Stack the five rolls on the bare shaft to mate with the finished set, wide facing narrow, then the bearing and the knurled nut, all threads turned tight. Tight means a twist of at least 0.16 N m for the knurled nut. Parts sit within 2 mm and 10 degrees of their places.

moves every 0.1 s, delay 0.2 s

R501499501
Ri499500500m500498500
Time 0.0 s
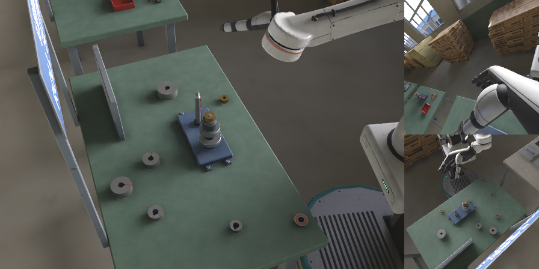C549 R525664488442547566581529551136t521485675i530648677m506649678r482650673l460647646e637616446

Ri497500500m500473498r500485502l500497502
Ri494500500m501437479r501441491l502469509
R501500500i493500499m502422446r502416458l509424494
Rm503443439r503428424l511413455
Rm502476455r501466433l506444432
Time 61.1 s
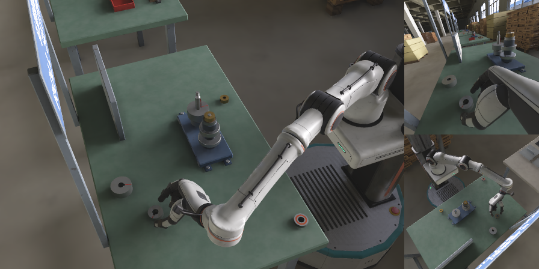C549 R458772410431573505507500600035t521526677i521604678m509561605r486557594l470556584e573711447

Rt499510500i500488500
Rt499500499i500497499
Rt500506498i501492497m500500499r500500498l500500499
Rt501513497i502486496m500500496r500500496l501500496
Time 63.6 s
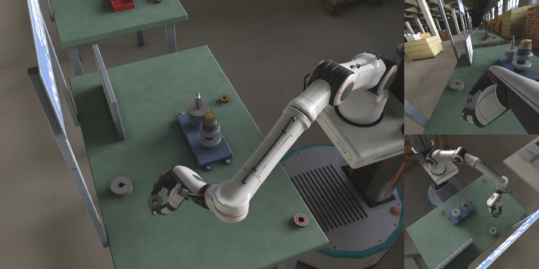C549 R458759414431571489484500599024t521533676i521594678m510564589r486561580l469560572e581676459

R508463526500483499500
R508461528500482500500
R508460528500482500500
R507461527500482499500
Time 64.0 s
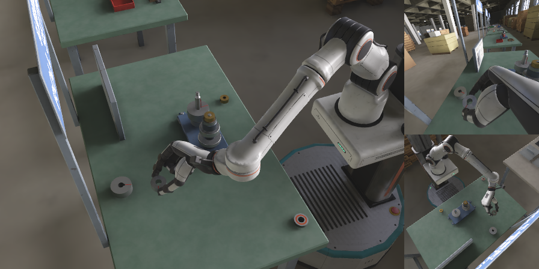C549 R461742425437572470457500590024t521533676i521594678m510564589r486561580l469560572e592655476

R506460526500482499500
R507460527500482500500
R507461527500482500500
R506465524500484500500
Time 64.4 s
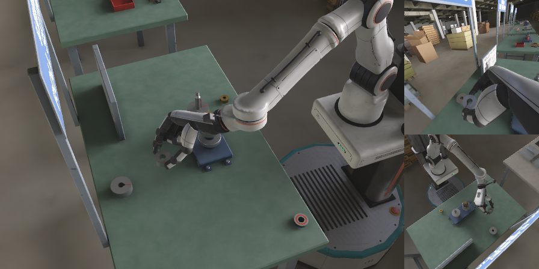C549 R464727434446572456437500578024t521533676i521594678m510564589r486561580l469560572e605644493

R504471519500487500500
R504476516500489500500
R504478515500490500500t503518496
R504481514500491500500
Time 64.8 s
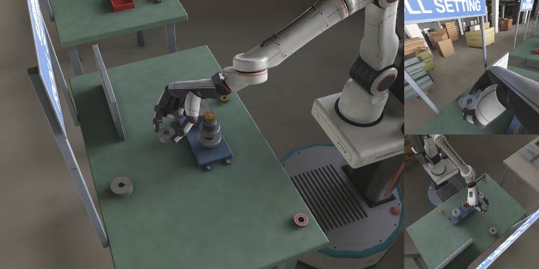C549 R467714442458572445421500561024t521533676i521594678m510564589r486561580l469560572e614640502

R504484513500491500500
R503486513500491500500
R503486513500492500500
R504487513500492500500
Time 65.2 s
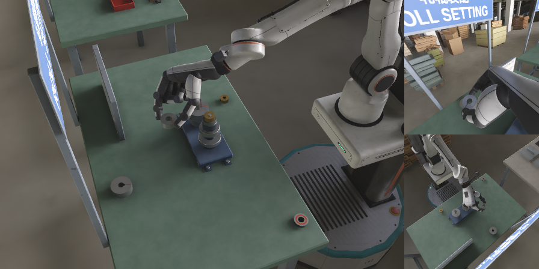C549 R469707448465572440413500550024t522533676i521594678m510564589r486561580l469560572e617639506

R504488513500491500500
R504489514500490500500
R504489514500490500500
R504490516500489500500
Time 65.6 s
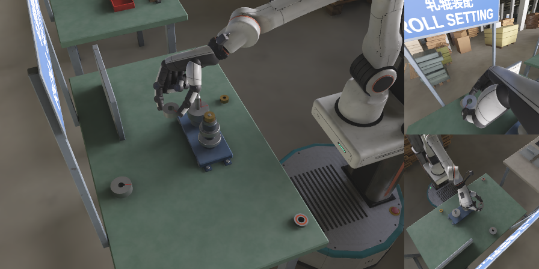C549 R470702453473572436408500539024t522533676i521594678m510564589r486561580l469560572e619638508

R505491519500487500500
R505493522500485500500
R506496525500484500500
R507500527500482500500
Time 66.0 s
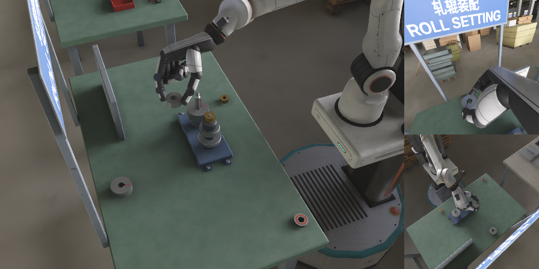C549 R473698460485572433402500522024t522533676i521594678m510564589r486561580l469560572e617638510

R508505528499481500500
R507509528499481500500
R507515530500481500500
R508519529500482499500
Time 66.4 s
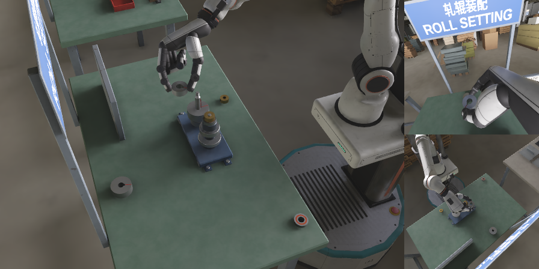C549 R476699471502572431400499496024t522533676i521594678m510564589r486561580l469560572e609640513

R508524529500482499500
R508529530500481499500
R508532530500481499500
R509532529500481499500
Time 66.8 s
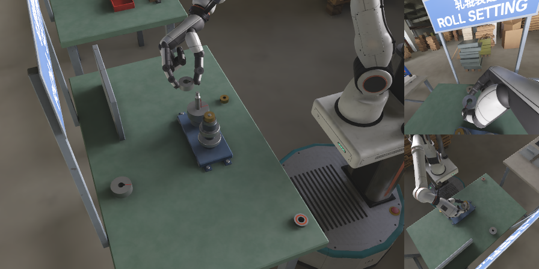C549 R480708484520572434405499470024t522533676i521594678m510564589r486561580l469560572e596646520

R509532528500482498500
R508529526500483498500
R507523520500487499500
R505514513500491499500
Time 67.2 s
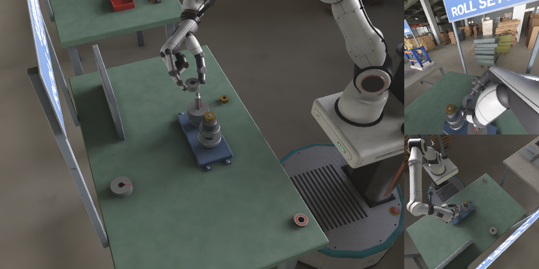C549 R485721496537572442416499446024t522533676i521594678m510564589r486561580l469560572e582655527

R504506505
R502502501
hold
hold
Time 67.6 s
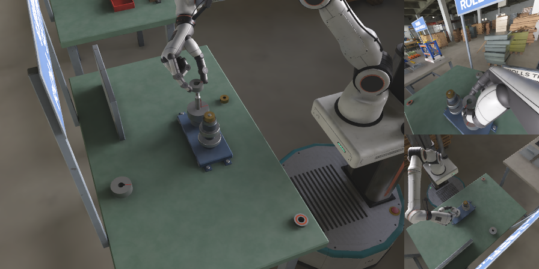C549 R486726501543572445422499437024t522533676i521594678m510564589r486561580l469560572e578659529

hold
hold
R502500499
R502500498
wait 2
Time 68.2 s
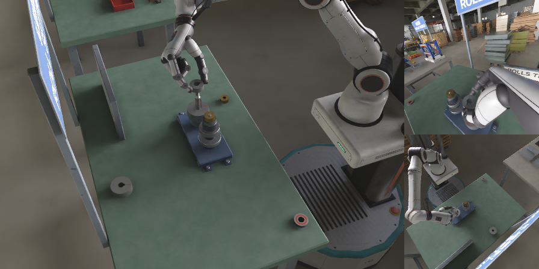C549 R487727501544572446422500437024t522533676i521594678m510564589r486561580l469560572e578659529

hold
R503503497501501500500
R504508494501502500500
R503511494
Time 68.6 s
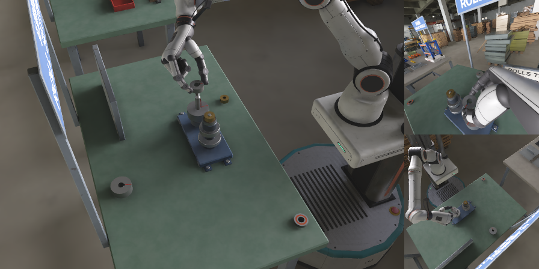C549 R487728500543572446422500438024t522533676i521594678m510564589r486561580l469560572e578659529

R502513497
R501515500
R501515500
R501517500500501501500
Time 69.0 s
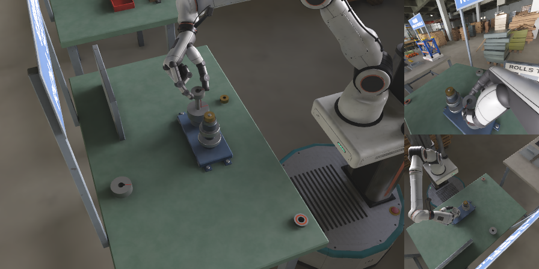C549 R487735499543572446421500438024t522533676i521594678m510564589r486561580l469560572e578659528

R502520500
R502522499
R502522499
R502516499
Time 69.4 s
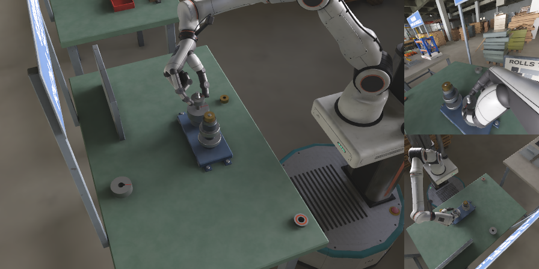C549 R487742499542572445421500439024t522533676i521594678m510564589r486561580l469560572e576661529

R502510499
R502504499
hold
hold
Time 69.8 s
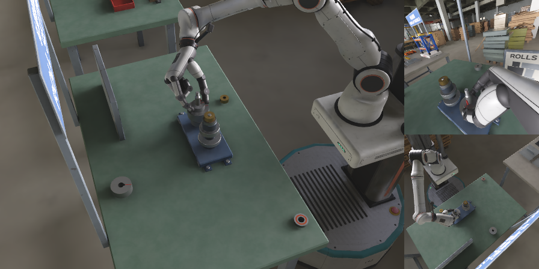C549 R487748499542572445421500439024t522533676i521594678m510564589r486561580l469560572e574662530

Rt501509498i501491498
R502498499t500499500i500499500
R501490500500501500500i500501500
R501479501500503500500t500499500i500502500
R500468503500505500500t500499500i500502500
R500464503500506500500t500495500i500508500m500499505r500498503l501498503
